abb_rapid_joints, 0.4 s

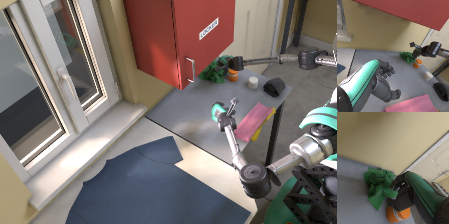R joints 76 16 -76 51 17 -67 81, 741 -182 838, 22 -14 -96, 81 -52 27, 28, tips 15 25 124, 21 69 125, 4 68 125, -12 69 121, -28 71 109. L joints 74 69 -84 114 80 -18 60, 519 113 918, -1 -79 -61, -100 1 0, 50, tips 14 -14 124, 21 -79 125, 4 -79 125, -13 -80 122, -28 -82 110. Torso joints 233. Base. Camera -88 1105 2169, 48 -48 -73, -77 -63 -9
T_ROB_R: MoveAbsJ [76.3,15.6,-76.2,50.9,16.8,-67.2,81.3], vmax, fine, tool0;
T_ROB_R: g_MoveTo 28.2;
T_ROB_R: Set_thumb [15.0,25.4,124.1];
T_ROB_R: Set_index [21.0,68.7,125.2];
T_ROB_R: Set_middle [4.1,68.4,125.2];
T_ROB_R: Set_ring [-12.4,69.2,121.5];
T_ROB_R: Set_little [-27.9,71.3,109.1];
T_ROB_L: MoveAbsJ [74.1,69.3,-84.2,113.5,80.3,-17.7,59.9], vmax, fine, tool0;
T_ROB_L: g_MoveTo 49.6;
T_ROB_L: Set_thumb [14.4,-14.4,124.2];
T_ROB_L: Set_index [21.2,-78.8,125.3];
T_ROB_L: Set_middle [4.1,-79.4,125.3];
T_ROB_L: Set_ring [-12.6,-79.9,121.7];
T_ROB_L: Set_little [-28.1,-81.8,109.6];
Set_torso [232.7];
Set_base [0.0,0.0,0.0];

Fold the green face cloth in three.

T_ROB_R: MoveAbsJ [75.8,13.8,-76.4,46.4,15.8,-63.8,81.4], vmax, fine, tool0;
T_ROB_R: g_MoveTo 28.0;
T_ROB_R: Set_thumb [15.1,25.3,124.1];
T_ROB_R: Set_index [21.0,68.0,125.2];
T_ROB_R: Set_middle [4.1,68.8,125.2];
T_ROB_R: Set_ring [-12.4,70.0,121.6];
T_ROB_R: Set_little [-27.8,71.2,109.0];
T_ROB_L: g_MoveTo 50.0;
T_ROB_L: Set_thumb [14.6,-14.6,124.2];
T_ROB_L: Set_index [21.2,-79.0,125.3];
T_ROB_L: Set_middle [4.1,-79.5,125.3];
T_ROB_L: Set_ring [-12.6,-79.3,121.8];
T_ROB_L: Set_little [-28.0,-81.2,109.6];
Set_base [-0.2,0.0,0.0];
